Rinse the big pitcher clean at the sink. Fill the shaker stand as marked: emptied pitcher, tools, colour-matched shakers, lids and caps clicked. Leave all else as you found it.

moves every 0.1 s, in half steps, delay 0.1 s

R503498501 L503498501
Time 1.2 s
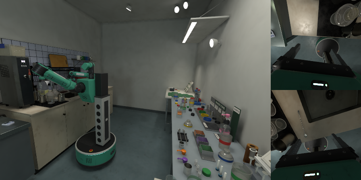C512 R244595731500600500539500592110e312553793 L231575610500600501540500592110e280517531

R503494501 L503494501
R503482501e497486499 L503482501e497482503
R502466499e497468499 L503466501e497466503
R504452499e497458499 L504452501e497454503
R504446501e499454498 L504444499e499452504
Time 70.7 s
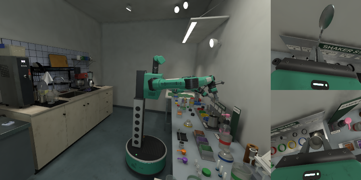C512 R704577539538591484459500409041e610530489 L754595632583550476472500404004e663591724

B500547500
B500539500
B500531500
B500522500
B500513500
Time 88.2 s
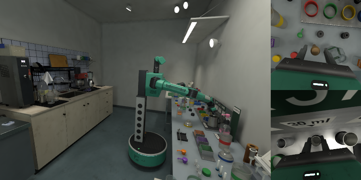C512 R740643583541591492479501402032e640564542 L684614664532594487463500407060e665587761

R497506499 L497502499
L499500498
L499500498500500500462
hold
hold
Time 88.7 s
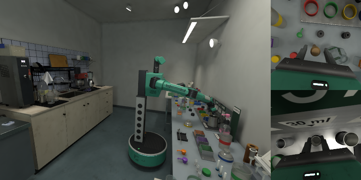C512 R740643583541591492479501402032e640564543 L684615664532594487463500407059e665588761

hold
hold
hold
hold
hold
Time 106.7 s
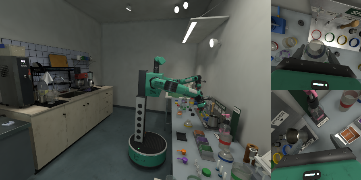C512 R673611516542587474430514430101e568539491 L727587658520598495474500404077e682564743

R451498394508514510500 L519528406499512498500
R451498394505514509500e452506498 L516540420499512498500
R450498397505514509500e460502500 L511560449499510498500
R450498397505514509500e468500501 L504572477499508498500
R452498396506514511500 L501570496498506501500
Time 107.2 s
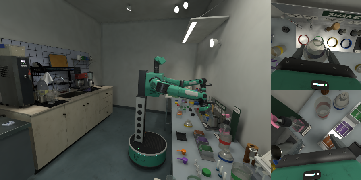C512 R661612488532592475420512441101e552542490 L731596635520598493464501407077e686567722

R453498396506514511500 L498556501498504501500
R457498394506514511500 L499536503
R459498394506514511500 L499522504
R465496398505514509500 L499512503
R475498403505516509500 L497506503500502500500
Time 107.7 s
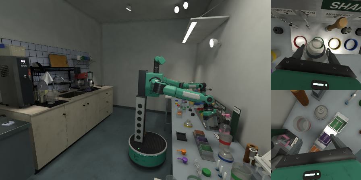C512 R650612459520596478413507452101e548543490 L732610634519598492461500408077e685574723

R499496415503516509500
R520496431503514509500e586482503 L499498504500500500500
R537494457501510508500e589488506
R543494478499508504500e582490509
R533496492499506503500e562498507
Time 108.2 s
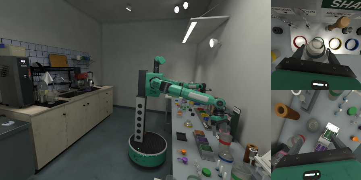C512 R651612439510598481407502463101e563541491 L732611634519598492461500408077e684574723

R520494497
R508496499498502501500
hold
hold
R499496504500500500500
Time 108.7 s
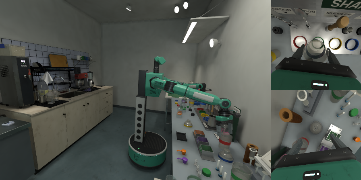C512 R656612437507598480406500466101e571540492 L732611634519598492461500408077e684574723

hold
R499496503
hold
hold
R499496504
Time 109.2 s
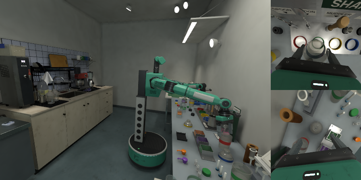C512 R657612437507598480406500466101e571540492 L732611634519598492461500408077e684574723

R500496506 L498498505
hold
L499498504
hold
hold
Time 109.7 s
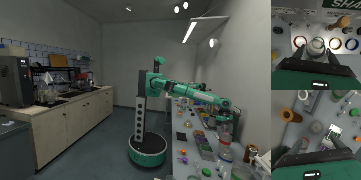C512 R657612437507598480406500466101e571540492 L732611634519598492461500408077e684574723

B500499500
B500491500
B500479500
B500465501
B501454501
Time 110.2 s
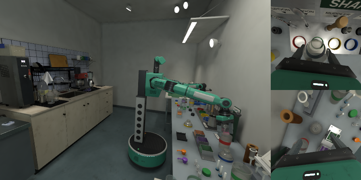C512 R656611435507598480406500466101e570540488 L731611632519598491461499408077e683574719

B501445501
B501439501
B500436501
B501436501
B501439500
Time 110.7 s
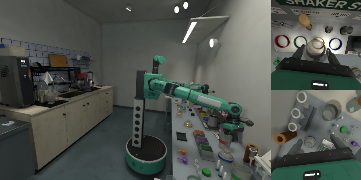C512 R649612406507598480406500466101e563540461 L723611603519598492461500408077e675574692

B501444500
B500453501
B500463501
R499492509 B500475500
B500488500
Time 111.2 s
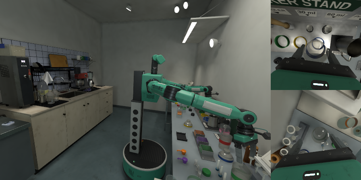C512 R642612380508598481406500465101e556540434 L716611577519598492461500408077e668574667

hold
hold
hold
hold
hold
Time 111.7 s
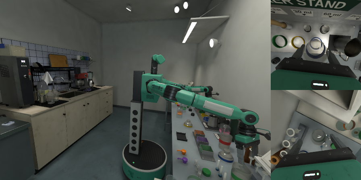C512 R642612378507598480406500465101e556540431 L715611576519598492461500408077e667574664

hold
hold
hold
hold
hold
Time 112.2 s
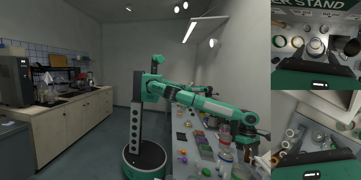C512 R642612378508598480406500465101e556540431 L715611575519598492461500408077e667574663

L497520497
L495538493
L496534495
L497514499
hold
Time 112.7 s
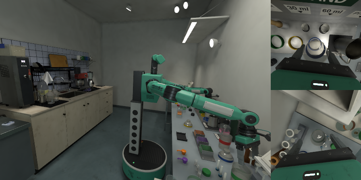C512 R642612377507598480406500465101e556540431 L715617573519598492461500408077e666577662

hold
hold
R490532508 L498516505
R481568511 L496534508
R482580509 L496542506
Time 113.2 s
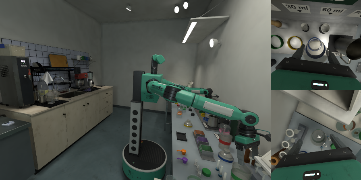C512 R641614378508598480406500465101e555541431 L715618574519598492461500408077e666578663

R491564505 L497534503
R497546503 L497526503
R499530503 L499518503
R499514503 L499508503
R499504503 L499502503
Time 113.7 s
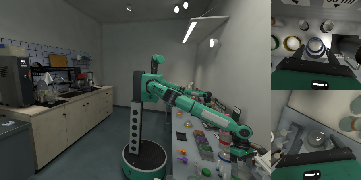C512 R639631379507598481406500465101e556546431 L714627574519598492461500408077e665582663

hold
hold
R499496503500500500466
hold
hold
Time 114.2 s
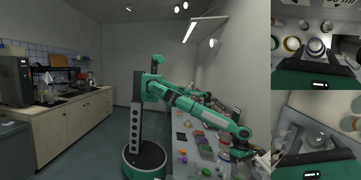C512 R639632379508598481406500465094e556547431 L715627574519598492461500408077e665582663

hold
hold
hold
hold
hold
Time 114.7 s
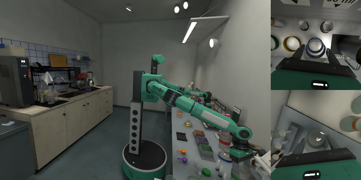C512 R639632379507598481406500465076e556547431 L715627574519598492461500408077e665582663

hold
R498496501
hold
R499496503
hold
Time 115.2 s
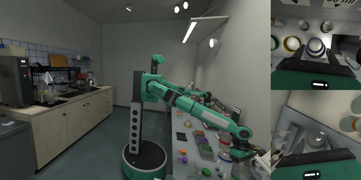C512 R639632378507598481406500465076e556547431 L715627574519598492461500408077e664582663

R499490503 L497502503500500500519
R499464503
R499432503 L499496503
R498408505500498500500 L499466503
R498396505500494500500e491468499 L498436507
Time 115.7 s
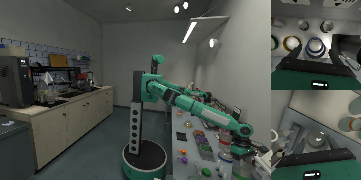C512 R639625378508598481406500465076e554545431 L715627574519598492461500408096e664582663

R497390503501492502500e494464502 L498426529500496500500
R499386504501490502500e497468503 L496434555500492500500
R501382508501490502500e501468504 L498460582500490500500e494480564
R503382514500490500500 L497480597500490500506e485488576
R509390531500488500500 L496494601500490500500e479496578
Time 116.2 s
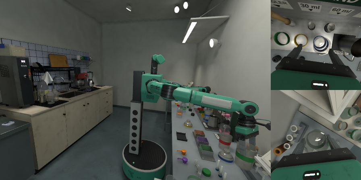C512 R639597379508598482409500458076e550536431 L714613584520598493465500406096e665576672

R518400551501484502500 L496496599500490500500e476496575
R529418573501482502500 L494498596500490500500
R534436588500482500500 L496498595500490500500
R536454600502482499500 L497500597501490502500
R540464605502482499500 L496498599501490502500
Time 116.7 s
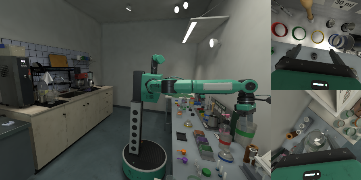C512 R645574393510598483416499446076e550529432 L713612609521598494474500403102e658575693

R541476606500482500500 L495498598500488500500
R542482610500482500500e529480509 L497498597500488500500
R542490610502484499500e534478511 L496500595500490500500
R542492608502484499500 L496498589500492500500
R542496608500484500500 L495500574500492500500
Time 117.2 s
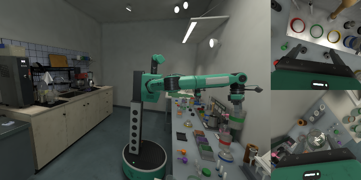C512 R656568421513598485425500433076e555525434 L713612634521598496484500401102e647572711

R542496610500482500500 L497498556500494500500e476482532
R542498608502484499500 L498498537500496500500
R542498608502484499500 L498498524
R541498606500484500500e558482524 L497500514
R542498608500482500500e559480527
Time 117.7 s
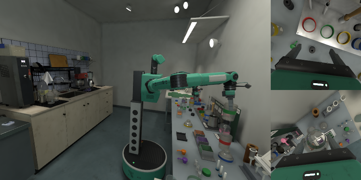C512 R667568449515598488436500423076e567521437 L712612648521598497488500401102e640569720

R542498608500484500500e562482531
R539498607502484499500e565486534 L498498501
R540496609502484499500e565484538
R541496606499484498500
R541496606499484498500
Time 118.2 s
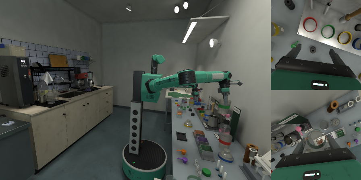C512 R678568478516598490448500414076e583516446 L712612648521598498488500401102e640568720

R541498606500484500500
R541498606502482499500e571492555
R541496606502482499500e569490560
R539496607499484498500e568492565
R539498607499484498500e568496569
